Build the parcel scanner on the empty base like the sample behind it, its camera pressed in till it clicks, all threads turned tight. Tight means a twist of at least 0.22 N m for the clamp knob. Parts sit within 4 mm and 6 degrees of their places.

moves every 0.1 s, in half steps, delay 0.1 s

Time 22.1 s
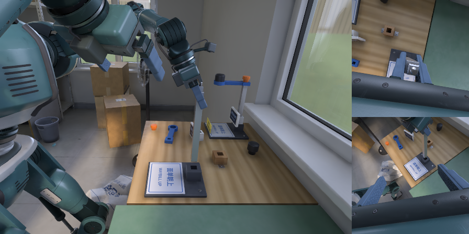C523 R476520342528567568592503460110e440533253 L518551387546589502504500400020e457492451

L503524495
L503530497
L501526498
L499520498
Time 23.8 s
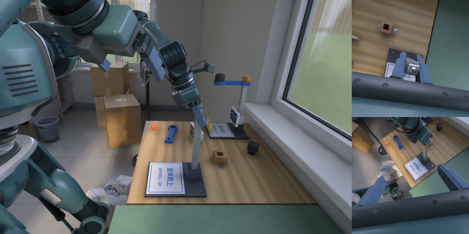C523 R476520342528567568592503460110e440533253 L519566386546589503504501400020e460498449

L500514500
hold
hold
L499504498500500500526
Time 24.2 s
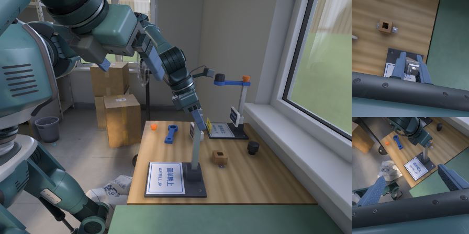C523 R475520342528567568592503460110e440533253 L519569386546589503504501400020e460500449

hold
hold
hold
hold
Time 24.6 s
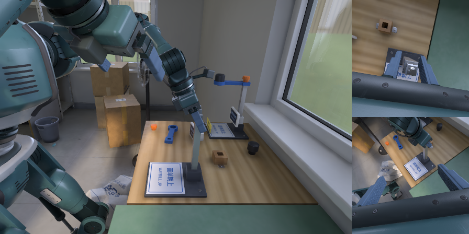C523 R476520342528567568592503460110e440533253 L519569386546589503504501400041e460500449

hold
hold
hold
hold
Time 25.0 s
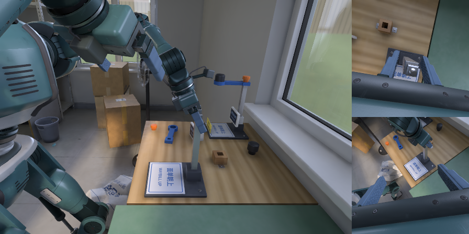C523 R476520342528567568592503460110e440533253 L519569386546589503504501400046e460500449

hold
hold
L475494501
L452490501e489478513
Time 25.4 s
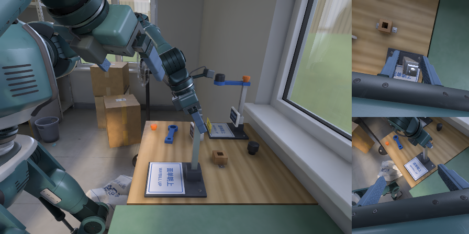C523 R476520342528567568592503460110e440533253 L519569386546589503504501400046e460500449

L442488502e486474516
L446490507
L460494520495494504500
L473498530489486505500
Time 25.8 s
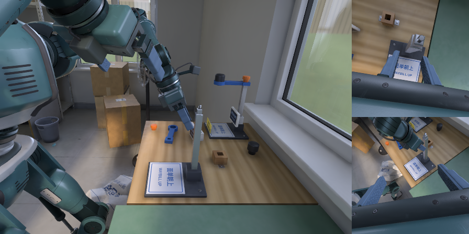C523 R476520342528567568592503460110e440533253 L508567387546589503504501400046e457496453

L483504544485478506500
L490506553481474507494
L497508557479472508500
L502510558480470510500
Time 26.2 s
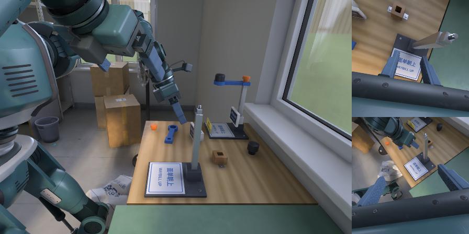C523 R476520342528567569592503460110e441533253 L503567396543591499519490402040e453497464

L504510557480470510500e472514547
L507510556482470509500
L509512556482470511500
L509512556482470511500
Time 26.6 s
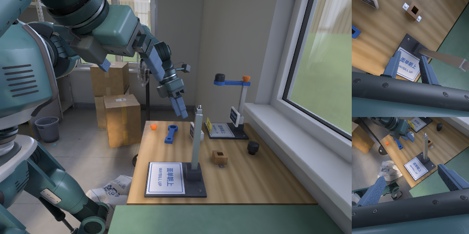C523 R476520342528567569592503460110e441533253 L504569408537593494542478412040e447501475

L512512557482470511500
L511512555484470511500
L511514555484470511500
L513514554484470511500
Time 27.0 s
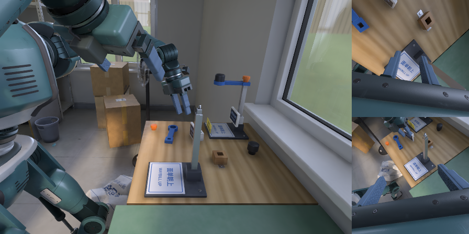C523 R476520342528567568592503460110e441533253 L506572421531594489563471428040e441506483

L513514554485470513500
L513516554485468513500
L515516554485468513500e487506512
L515516552487470514500e490506509
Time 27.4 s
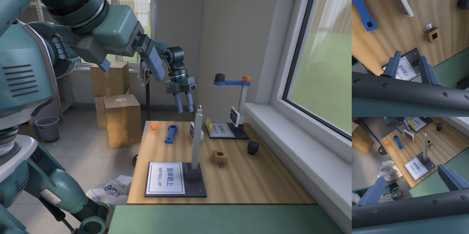C523 R476520342528567568592503460110e441533253 L509575433526595485580470448040e437510488

L515516554487470514500
L515520554487470514500
L517520553487470514500
L517520551488468516500
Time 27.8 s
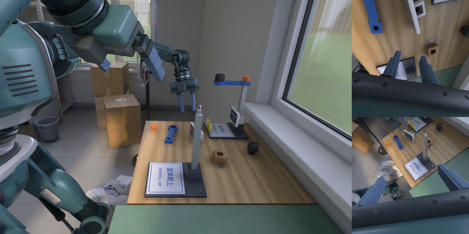C523 R476520342528567568592503460110e440533253 L512579445520596480592475471040e435512489

L516522550490468515500
L518524549490470515500
L516528550490470515500
L517530547490470515500
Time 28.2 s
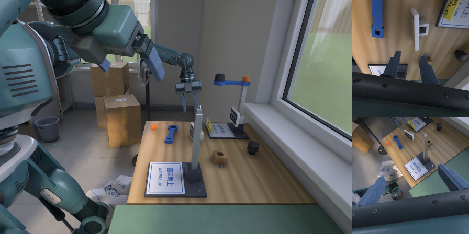C523 R476520342528567568592503460110e440533253 L515584456514596475599485496040e437516488

L516532541490470517500
L514536536492472515500
L510538522496482509500
L508538512499492504500
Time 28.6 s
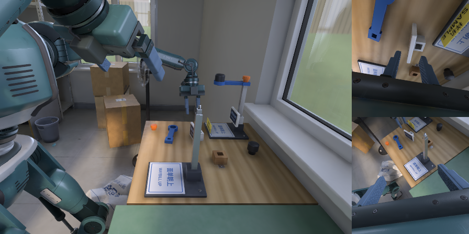C523 R476520342528567568592503460110e440533253 L519591465508595470598497519040e441521485

L504524505
hold
hold
L500500500500500500500
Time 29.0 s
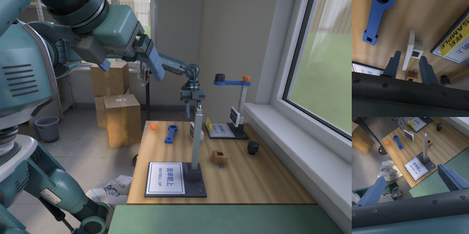C523 R476520342528567568592503460110e440533253 L519596467507595470597499522040e443524483

hold
L500510500
L499528498
L499542496500500500484
L499548496
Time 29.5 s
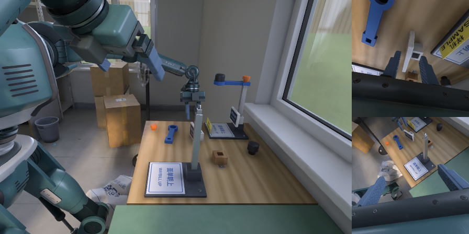C523 R476520342528567568592503460110e440533253 L519599467507595470597499522040e443525483

L499546496502500501500
L500542494
L501530496
hold
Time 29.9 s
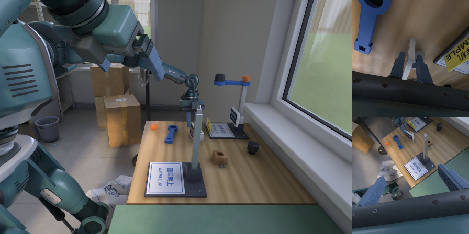C523 R476520342528567568592503460110e440533253 L519609466507595471598500522024e445530480

hold
L500500500500500500476
hold
L500500500
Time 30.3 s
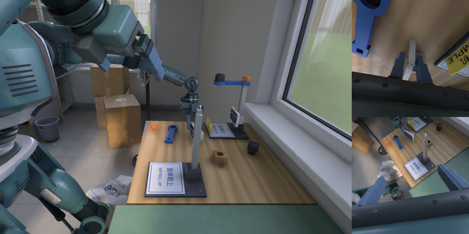C523 R476520342528567568592503460110e440533253 L519611466507595471598500522019e445531480

hold
hold
hold
L499476498
L498450494
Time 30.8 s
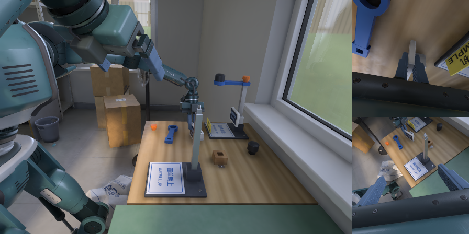C523 R476520342528567568592503460110e440533253 L519611466507595471598500522012e446531479

L490428478499502498500
L480420460500504500500e480446526
L477414446500506500500
L474412439498506501500
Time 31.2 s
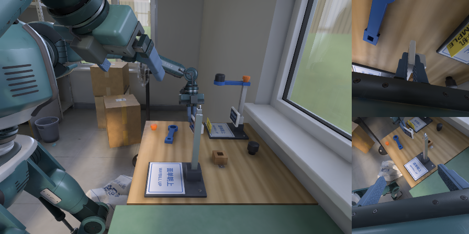C523 R476520342528567568592503460110e441533253 L517597461507596471598499521012e442522484

L471414435498506501500
L471416433500506500500
L473420433501506502500
L474420430499506502500
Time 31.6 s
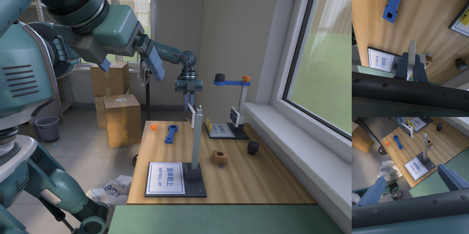C523 R476520342528567568592503460110e441533253 L511578447506596471599499517012e438513487

L476420428498506501500
L475422426500506500500
L475422426500506500500
L479424425498506501500e513458473
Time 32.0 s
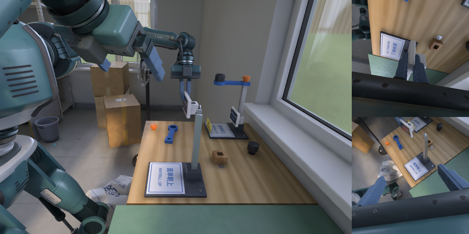C523 R476520342528567568592503460110e441533253 L506561431504596471599500512012e439505484

L482426422498506501500
L484426419500506500500
L489430418500506500500
L498436419
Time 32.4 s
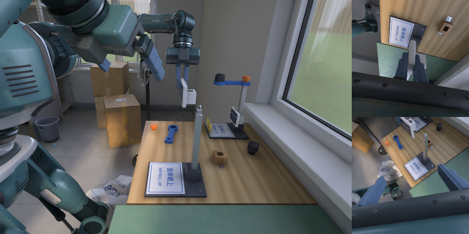C523 R476520342528567568592503460110e441533253 L502545414502596471600500508012e442496478

L509452429498504501500
L520472445498504501500
L529492463
L531506477
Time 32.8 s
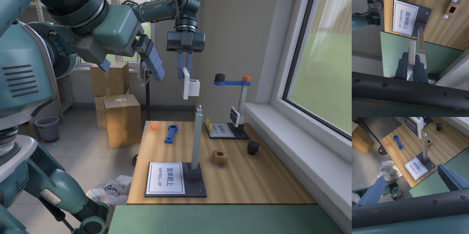C523 R476520342528567568592503460110e441533253 L504534399501595470600500505012e449491466

L520506490
hold
hold
hold
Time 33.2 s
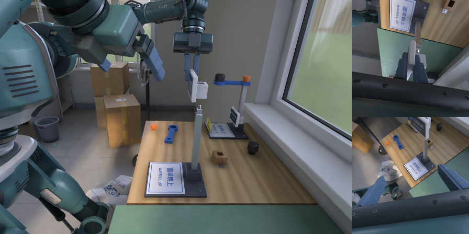C523 R476520342528567568592503460110e441533253 L508535395501595470600500504012e452491461

L502514499
L503528497
L503534497
L501532498498500499500
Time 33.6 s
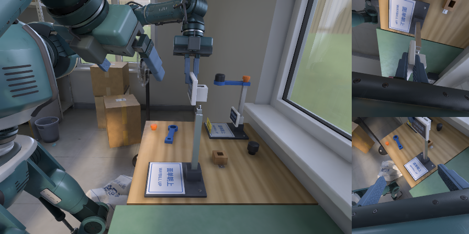C523 R476520342528567568592503460110e441533253 L508538395501595470600500504012e452492462

L502530499
L501528502
L500528500
L499528498
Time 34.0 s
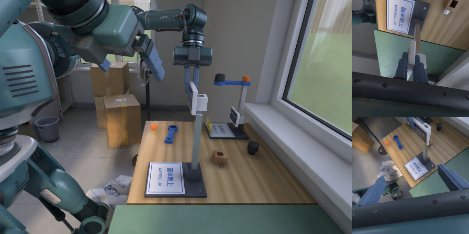C523 R476520342528567568592503460110e441533253 L509545395502595469600500504012e453496463

L500534500
L500544500
L500560500
L500574500
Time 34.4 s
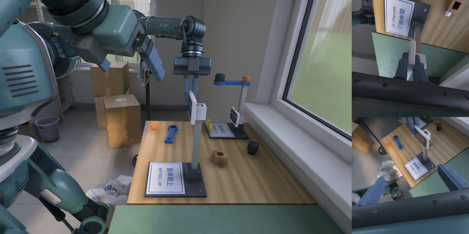C523 R476520342528567568592503460110e441533253 L509553395502595469600500504012e454499464

L500580500e508526500
L500580500e510528497
L499580498
L499582498
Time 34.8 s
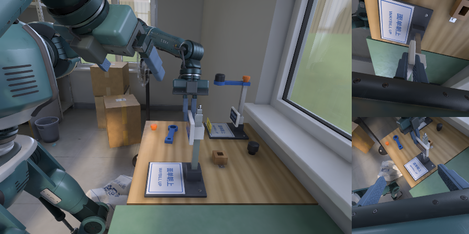C523 R476520342528567568592503460110e441533253 L509570395502595469600500504012e455505464

L500582500
L500580500
L500566500
L500552500
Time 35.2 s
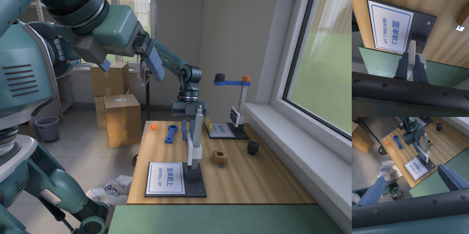C523 R476520342528567568592503460110e441533253 L509588395502595470600500504012e457514463

L500536500
L500524500
L500512500
hold
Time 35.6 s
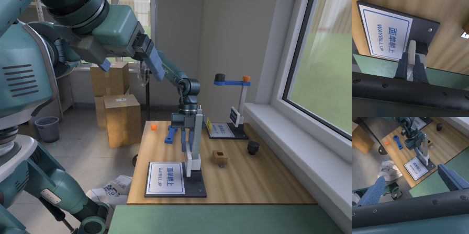C523 R476520342528567568592503460110e441533253 L509597395502595470600500504012e458519462

hold
hold
L500500500500500500524
hold
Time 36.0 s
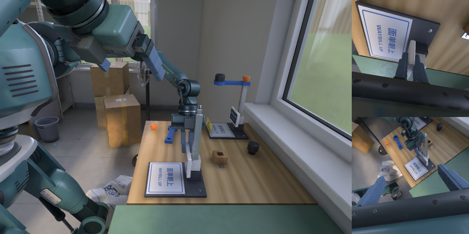C523 R476520342528567568592503460110e441533253 L509598395502595470600500504012e458519462

hold
hold
hold
hold
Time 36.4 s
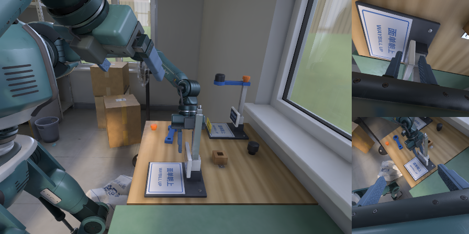C523 R476520342528567568592503460110e441533253 L509598395502595470600500504036e458519462

hold
hold
L498496523
L499490548
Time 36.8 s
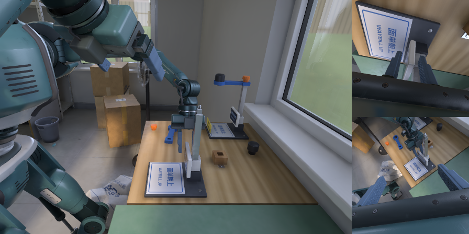C523 R476520342528567568592503460110e441533253 L509598395502595470600500504036e458519462

L498488559499506498500
L496492553499514496500
L496496538500524494500
L495500528500532492500
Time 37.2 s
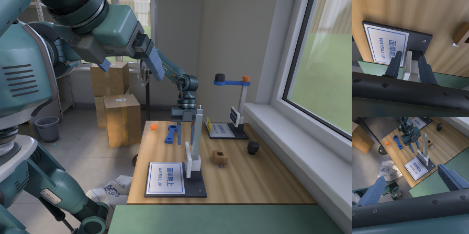C523 R476520342528567568592503460110e441533253 L508596406502595469600498499036e454518470

L496500522499536490500
L496500522499536488518
L496500522499534488500
L496502522499534490500
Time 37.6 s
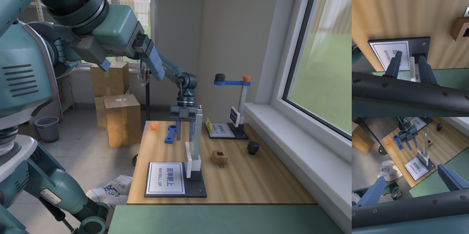C523 R476520342528567568592503460110e441533253 L507596412501595468596490474038e451520474

L496502522499534490500
L496500522499534488500
L496500522499534488500
L496502522499534490500
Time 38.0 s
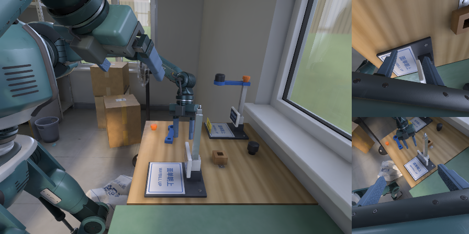C523 R476520342528567568592503460110e441533253 L506596416500595467585482450054e448521477

L496502522499536490500
L496502522499536488500
L496502522499534488500
L495502520499534488500
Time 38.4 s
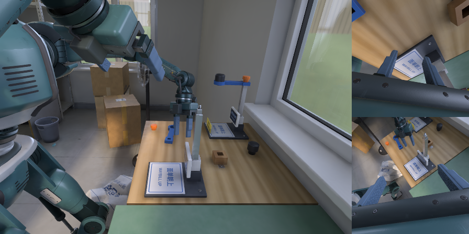C523 R476520342528567568592503460110e441533253 L505596421500594467567475430054e446523480

L495500520497534488500e491496511
L496500522497534488500e489496511
L496502522499534488500e487504512
L494502522499534488500
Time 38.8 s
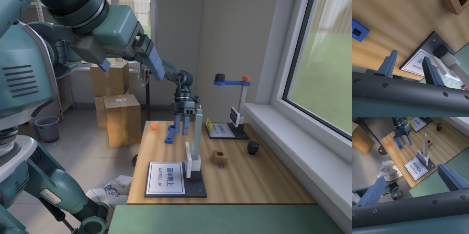C523 R476520342528567568592503460110e441534253 L504596426499594465544469416054e443523483

L494502522499534488500
L496504522499534488500
L496502522498536486500
L495502520498534486500
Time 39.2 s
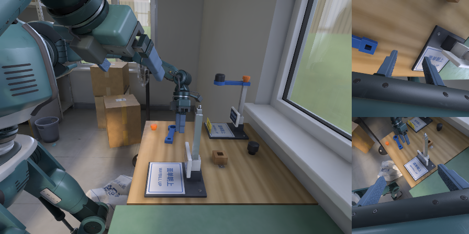C523 R476520342528567568592503460110e440533253 L503597431499594465517465408054e441524485

L495502520497534488500
L495504520497534488500
L496502522499534488500
L496502522498534486500
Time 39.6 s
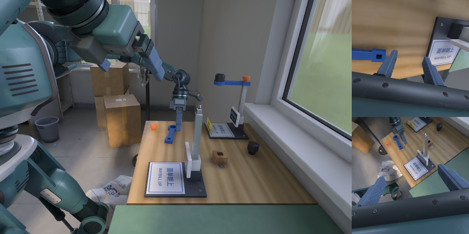C523 R476520342528567568592503460110e440533253 L502598435498593463489463408054e438526487

L496502522498534486500
L494504522499534488500
L496504522499534488500
L495504520496534487500
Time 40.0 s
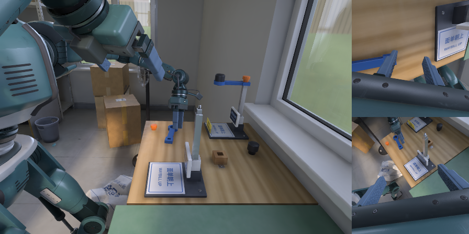C523 R476520342528567568592503460110e440533253 L501598440498593463462465414054e435527489

L495504520496534487500
L494502522498534486500
L496502522498534486500
L495504520498534486500
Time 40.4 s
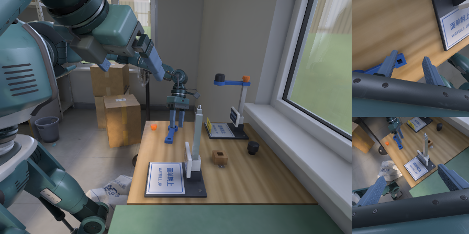C523 R476520342528567568592503460110e440533253 L499599445497592461438468428054e433528491

L494506522498534486500
L494504522496534487500
L495504520496534487500
L495506520498534486500
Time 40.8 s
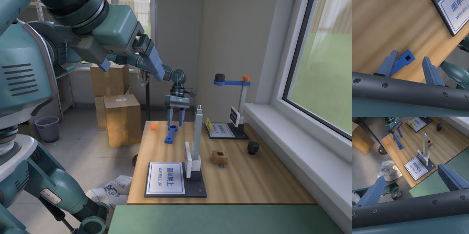C523 R476520342528567568592503460110e440533253 L498600450497592460419474448054e431529492

L495506520498532486500
L496504522498532486500
L496504522496534487500e495498504
L495506520496534487500
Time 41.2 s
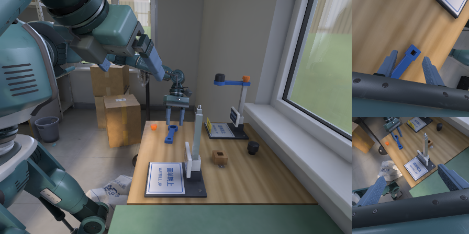C523 R476520342528567568592503460110e440533253 L497601454496591460406483470054e429530493

L495506520498534486500
L493508521498532486500
L495510520496532487500
L495510518496530487500
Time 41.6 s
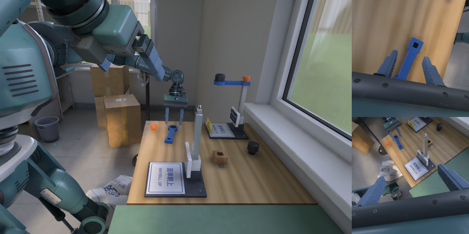C523 R476520342528567568592503460110e440533253 L496602459495591459400493496054e428531494

L496514514497520490500
L496518514499510496500
L498512509
L499504502
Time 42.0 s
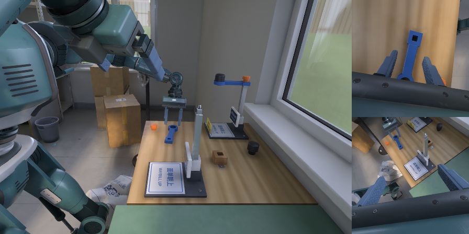C523 R476520342528567568592503460110e440533253 L495605462495590458401500512054e427532494

hold
hold
L497516497
L495534491500502500484
